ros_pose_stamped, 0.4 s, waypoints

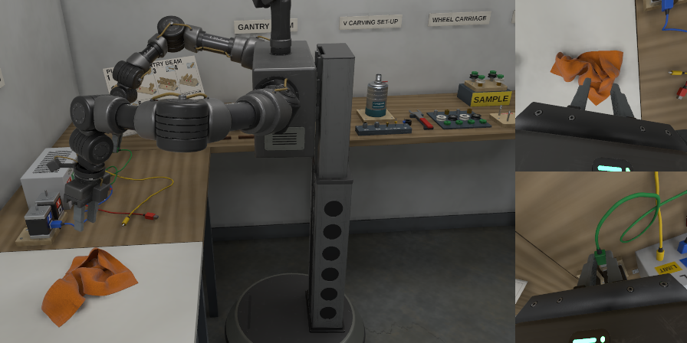R 655 -150 918, 29 0 -96, 12 99 4, 18. L 539 479 1002, 25 2 -97, -31 -94 -10, 37. Base. Camera 88 1452 1628, 3 -89 -45, -100 -2 -3
right_pose: {position: {x: 0.6552, y: -0.1496, z: 0.9176}, orientation: {x: 0.062, y: 0.987, z: 0.011, w: 0.146}}
right_gripper: {position: 0.0179}
left_pose: {position: {x: 0.5389, y: 0.4788, z: 1.0019}, orientation: {x: -0.979, y: 0.163, z: -0.121, w: 0.030}}
left_gripper: {position: 0.0368}
base: {forward: 0.0000, left: 0.0000, turn_left: 0.000}

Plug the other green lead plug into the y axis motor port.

right_pose: {position: {x: 0.7010, y: -0.1484, z: 0.8990}, orientation: {x: -0.033, y: 0.984, z: 0.005, w: 0.174}}
right_gripper: {position: 0.0005}
left_pose: {position: {x: 0.5389, y: 0.4788, z: 1.0017}, orientation: {x: -0.979, y: 0.163, z: -0.121, w: 0.030}}
base: {forward: 0.0002, left: 0.0000, turn_left: 0.000}
